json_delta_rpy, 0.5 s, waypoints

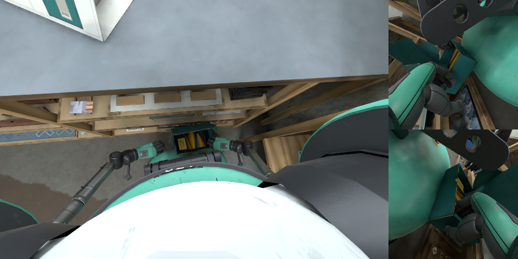R 221 -191 307, 40 15 -90, 6 98 19, 14, tips 15 30 124, 21 59 125, 4 59 125, -13 58 123, -28 60 109. L 252 141 340, 35 -29 -89, 18 95 -25, 36, tips 15 -21 124, 21 -72 125, 4 -73 125, -12 -73 122, -27 -75 109. Base. Head -12 62. Camera 181 -13 1112, 17 -10 -98, -20 -98 6

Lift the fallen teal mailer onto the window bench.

{"right": {"position": {"x": -0.2, "y": -0.7, "z": -0.3}, "grip": 0.00, "thumb": {"thumb_x": 1.1, "thumb_y": 7.7, "thumb_z": -2.1}, "index": {"index_x": 0.1, "index_y": -8.6, "index_z": -1.6}, "middle": {"middle_x": -0.1, "middle_y": -5.9, "middle_z": -1.5}, "ring": {"ring_x": 0.1, "ring_y": 0.1, "ring_z": -1.4}, "little": {"little_x": 0.3, "little_y": -4.6, "little_z": -0.6}}, "left": {"position": {"x": 0.0, "y": 0.0, "z": -0.1}, "grip": 0.38, "thumb": {"thumb_x": 0.0, "thumb_y": -0.5, "thumb_z": -0.3}, "index": {"index_x": 0.0, "index_y": -0.2, "index_z": 0.0}, "middle": {"middle_x": 0.0, "middle_y": -0.1, "middle_z": 0.0}, "ring": {"ring_x": 0.0, "ring_y": 0.2, "ring_z": 0.0}, "little": {"little_x": -0.1, "little_y": 0.2, "little_z": 0.0}}, "base": {"forward": 0.0, "left": -0.1, "turn_left": 0.0}}
